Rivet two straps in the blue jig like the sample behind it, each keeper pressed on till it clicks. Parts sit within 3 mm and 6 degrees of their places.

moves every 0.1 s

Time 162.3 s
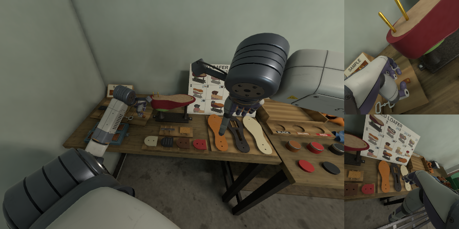C542 R546565318500600500562500579096t515488623i521606624m504606625r487607622l472604602e602522256 L459621391500600500483500402011t518471606i518435608m506456574r490460566l479460559e419616306 E538542

hold
hold
L500506500
L500512500501501500500
L500515500
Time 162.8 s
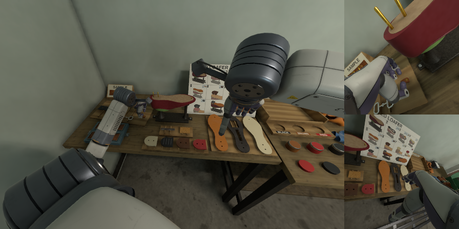C542 R546565318500600500562500579096t515488623i521606624m504606625r487607622l472604602e602522256 L459623391500600500482500402011t518471606i518435608m506456574r490460566l479460559e419617304 E538542

L500513500
L500510500
L500509500
L500506500
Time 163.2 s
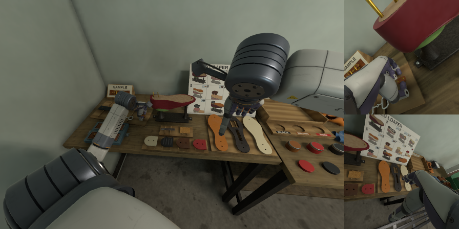C542 R546565318500600500562500578096t515488623i521606624m504606625r487607622l472604602e602522256 L459628391500600501482501402011t518471606i518435608m506456574r490460566l479460559e420618302 E538542

hold
hold
Lt500496500i501505500
hold
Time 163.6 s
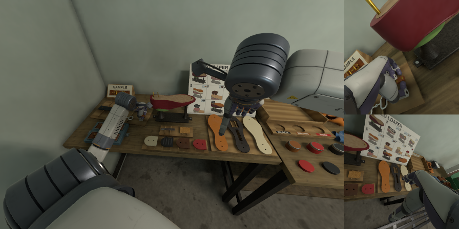C542 R546565318500600500562500578096t515488623i521606624m504606625r487607622l472604602e602522256 L459629391500600501482501402008t518470606i518437608m506456574r490460566l479460559e420619302 E538542

Li500505500
Lt500498500i500505500
Lt499498500i500505500
Lt500498500i501505500
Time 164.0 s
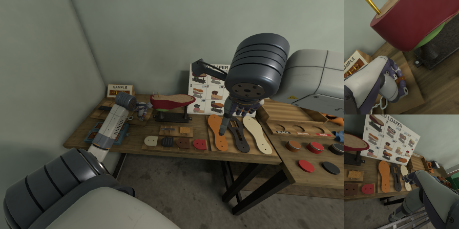C542 R546565318500600500562500579096t515488623i521606624m504606625r487607622l472604602e602522256 L459629391500600501482501402003t517467606i518442608m506457574r490460566l479460559e420619302 E538542

Lt500501500i500501499
Lt501498499i501502498m500500498r500500498l500500499
Lt501497498i501503497m500500497r500500497l501500497
Lt501495498i501504498m500500497
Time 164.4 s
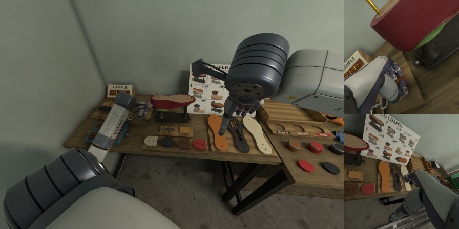C542 R546565318500600500562500579096t515488623i521606624m504606625r487607622l472604602e602522256 L459629391500600501482501402002t518466606i519442607m506456572r490460564l479460557e420619302 E538542

Lt500496498i500505498m500500497r500500497
Lm500500497r500500497l500500498
Lm500500497l500500498
Lm500500497r500500497l500500498
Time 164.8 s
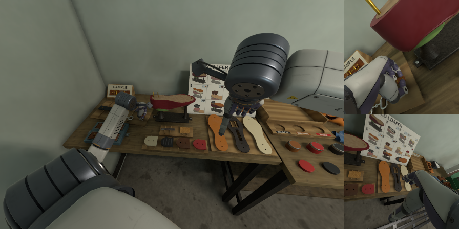C542 R546565318500600500562500579096t515488623i521606624m504606625r487607622l472604602e602522256 L459629391500600501482501402001t518466606i518443608m506456569r490460561l479460555e420619302 E538542

L500496500m500500497r500500497l500499498
L500487500
L496478495m500500497r500499498l500499498
L489473485500499500500
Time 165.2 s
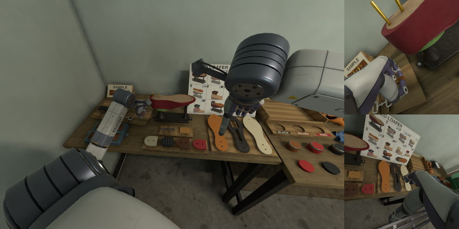C542 R546565318500600500562500579096t515488623i521606624m504606625r487607622l472604602e602522255 L458623389500600501482501402001t518466606i518443608m507456565r490460558l478459553e419617303 E538542

L479478474499497500500
L471488464499497501500m500499498r499499499l500499499
L467497459500497501500
L466500458500496500500
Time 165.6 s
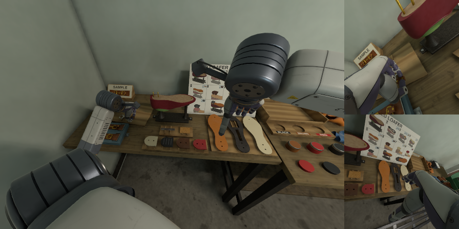C542 R546565318500600500562500579096t515488623i521606624m504606625r487607622l472604602e602522256 L446618375500600501486501401002t518466606i518443608m507455563r490459557l478458551e414619293 E538542

L466500458499496500500r500499499
L465500457499497500500
L466500458499497500500
L469501462499497501500
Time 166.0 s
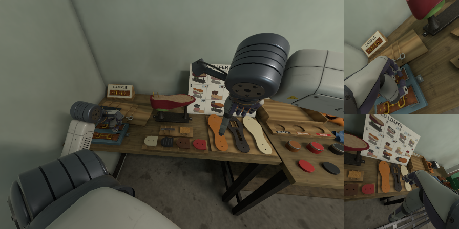C542 R546565318500600500562500579096t515488623i521606624m504606625r487607622l472604602e602522256 L432618357500600500491500400002t518466606i518443608m507455563r490458556l478458551e411622275 E538542

L476504471499497501500
L485508482
L494509492
hold
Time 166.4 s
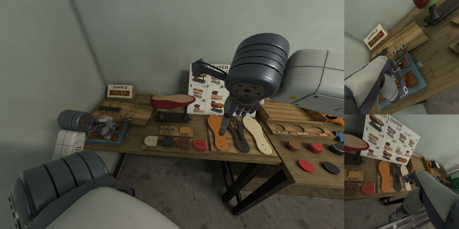C542 R546565318500600500562500578096t515488623i521606624m504606625r487607622l472604602e602522256 L427621351500600500493500400002t518466606i518443608m507455563r490458556l478458551e412623264 E538542

L500502500
L500500500
hold
L500500500
L500503500
L499506499500501500500
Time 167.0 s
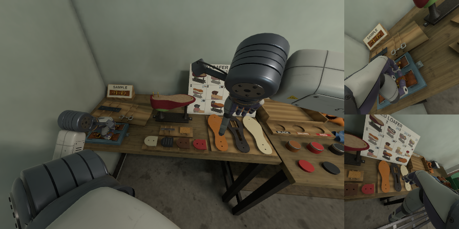C542 R546565318500600500562500579096t515488623i521606624m504606625r487607622l472604602e602522256 L427621351500600500493500400002t518466606i518442608m507455563r490458556l478458551e412623263 E538542

L499507499
L500506500
L500505500
L500505500t500498499i501504498r500499499
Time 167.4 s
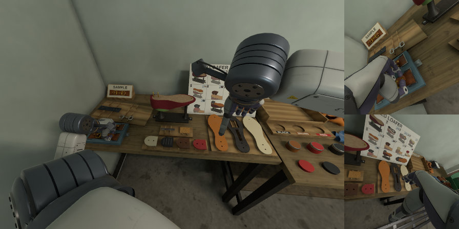C542 R546565318500600500562500579096t515488623i521606624m504606625r487607622l472604602e602522256 L426624350500600500492500400002t518466606i518442608m507455563r490458556l478458551e413623261 E538542

Lt500499499i500502499r500499500
Lt500501500i500499500r500501500
Lt500504501i500497500r500501500
Lt500505501i499495500
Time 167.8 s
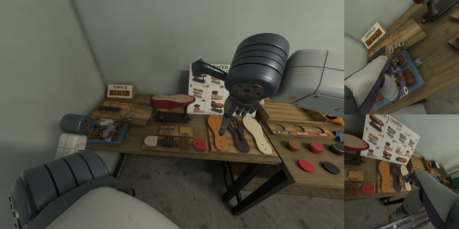C542 R546565318500600500562500579096t515488623i521606624m504606625r487607622l472604602e602522256 L426624350500600500492500400004t518467606i518441608m507455563r490458556l478458551e414623261 E538542

Lt500504500
Lt500501500i500496500m500501504r500501502l501502502
Lm500502507r500501506l500501502
Lt499499500m500502507r500500505l500502506
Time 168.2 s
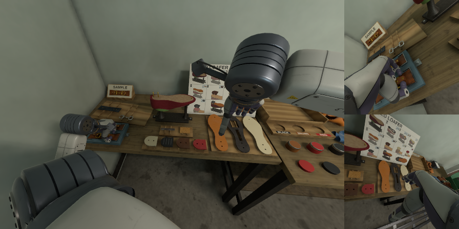C542 R546565318500600500562500579096t515488623i521606624m504606625r487607622l472604602e602522256 L426624350500600500492500400009t518471607i518436608m507457566r490459559l478460553e414623261 E538542

Lm500500506r500500503
Lm500499505r500500502l500501502
Lr500500502l501500502
Lr500500502
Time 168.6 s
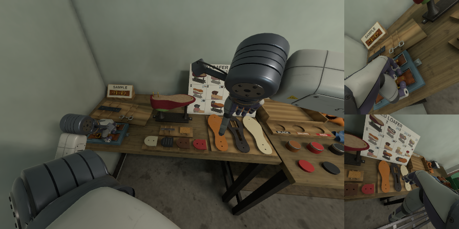C542 R546565318500600500562500579096t515488623i521606624m504606625r487607622l472604602e602522256 L426624350500600500492500400009t517470606i518435608m507457574r490459563l478461557e414623261 E538542

Lr500500502
L500498500r500500502l500500502
L500495500r500500502
L500492500
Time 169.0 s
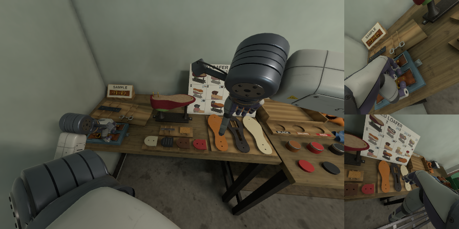C542 R546565318500600500562500579096t515488623i521606624m504606625r487607622l472604602e602522256 L426623350500600500492500400009t517470606i518435608m507456574r490459565l478461560e413623261 E538542

L500492500
L500494500t500495500i500506500
L499497500
L498500500500499500500i500506500
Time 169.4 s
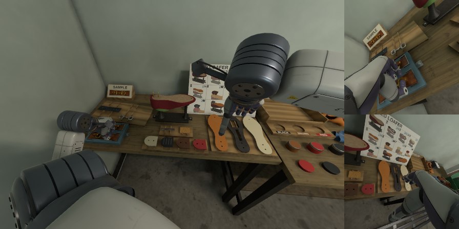C542 R546565318500600500562500579096t515488623i521606624m504606625r487607622l472604602e602522256 L426621350500600500492500400003t517466606i518440608m507456574r490459566l478461560e412623263 E538542

L497501500i501506500
Lt500499500i501506500
L498500500t500499500i501506499
L498500500501499500500t500498500i500504499
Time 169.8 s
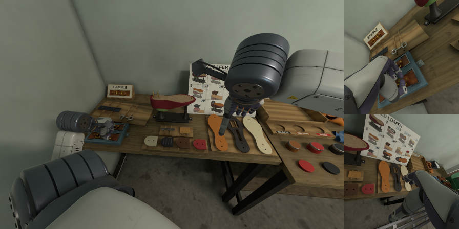C542 R546565318500600500562500579096t515488623i521606624m504606625r487607622l472604602e602522256 L425621350500600500493500400000t517464607i519447608m507456574r490459566l478461560e412623262 E538542

L498500500t500497500
L498502500t500496500
L499505500t500496500i500501500
L500508500t500495500
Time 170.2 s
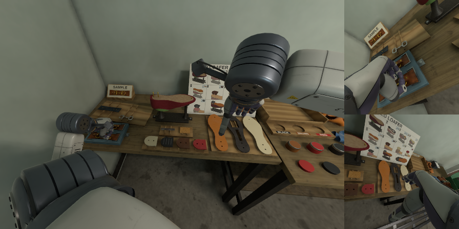C542 R546565318500600500562500579096t515488623i521606624m504606625r487607622l472604602e602522256 L425623350500600501494501400000t517461607i519448608m507456574r490459566l478461560e413623261 E538542

L500508500t501497498i501503498
L500508499t501494496i501507496m500500497r500500497l501500497
L499511499t502486490i503515490
L499513500t504477483i505522483m500500497r500500497
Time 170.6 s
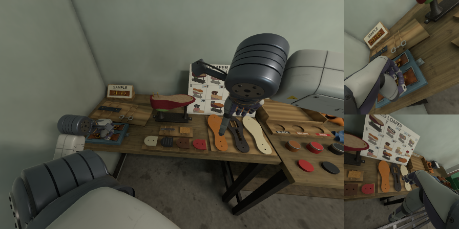C541 R546565318500600500562500579096t515488623i521606624m504606625r487607622l472604602e602523256 L424624351500600502494502400000t517459605i519449606m507456571r490459563l479461557e414624260 E538542

L498515500t505474480i506524480m500500497r500500497l500500498
L499516500m500500497l500500498
Lm500500497r500500497l501500498
L499516500m500500497r500500497l501499498
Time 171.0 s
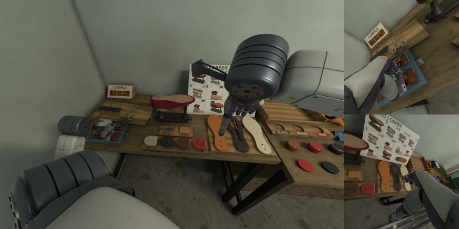C541 R546565318500600500562500579096t515488623i521606624m504606625r487607622l472604602e602523257 L424624351500600503494503400000t518459605i520449606m507456568r490460560l479461555e414624260 E538542

Lm500500497l500499498
L499516500497500500500m500500497r500499497l500500498
Lm500500497l500500498
L499514500t504475482i505523482
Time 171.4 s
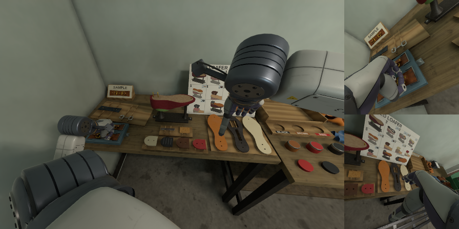C541 R546565318500600500562500579096t515488623i521606624m504606625r487607622l472604602e602523257 L424624351500600503494503400000t518459605i520449606m507456564r491459557l479460552e414624260 E538542

L499507500t502487498i501512500m500500502r500501502l500500501
L499495500t499513515i496482516m500501507r500501506l500501503
L498479500t498532517i495463517m500502508r500501505l500501507
L493466501t498535514i495461513m499500507
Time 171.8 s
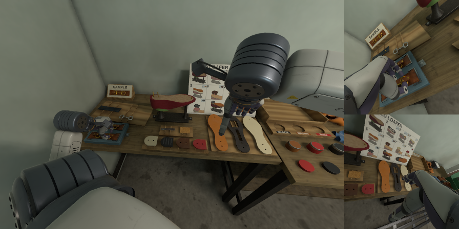C542 R546565318500600500562500578096t515488623i521606624m504606625r487607622l472604602e602522256 L424618350500600500494500400021t516477621i516426623m507458571r491460562l479461557e412622262 E538542

L480461504t498528505i497470503m499499505r500500502
L468463507500501500500t499512501i500491500r500500502e469473517
L460468508500502500500i501499500e466468509
L458472508500502500500r499500502e468467503
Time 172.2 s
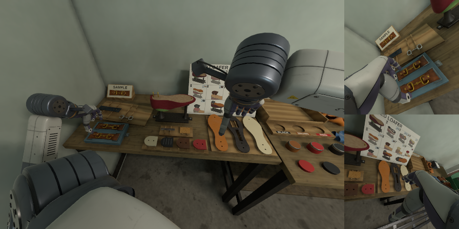C542 R546565318500600500562500579096t515488623i521606624m504606625r487607622l472604602e602522256 L411604353500600500492500400048t515496624i515410624m506457575r491460564l479461559e400613270 E538542

L460475509e476473506
L464477508500501500500r500500502
L474484506
L483490504
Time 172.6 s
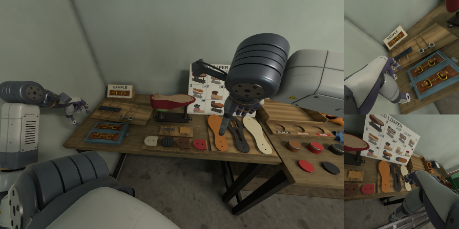C542 R546565318500600500562500579096t515488623i521606624m504606625r487607622l472604602e602522256 L397596356501600500491500400047t515496623i515411624m506456575r490460566l479461559e393604273 E538542

L492495501
hold
L500500500
hold
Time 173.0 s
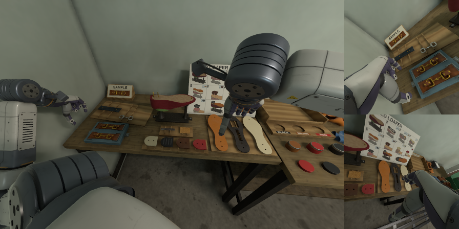C542 R546565318500600500562500578096t515488623i521606624m504606625r487607622l472604602e602522256 L396595356500600500491500400047t515496623i515411624m506456575r490460566l479461559e392603274 E538542

hold
hold
hold
hold
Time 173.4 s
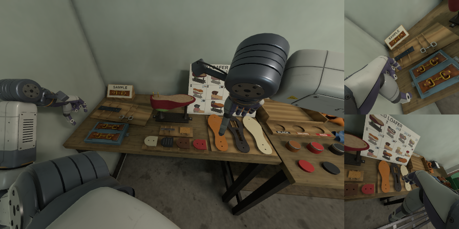C542 R546565318500600500562500579096t515488623i521606624m504606625r487607622l472604602e602522256 L396595356500600500491500400047t515496623i515411624m506456575r490460566l479461559e392603274 E538542

hold
hold
hold
hold
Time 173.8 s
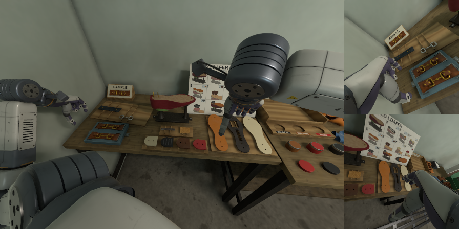C542 R546565318500600500562500579096t515488623i521606624m504606625r487607622l472604602e602522256 L396595356500600500491500400047t515496623i515411624m506456575r490460566l479461559e392603274 E538542

done
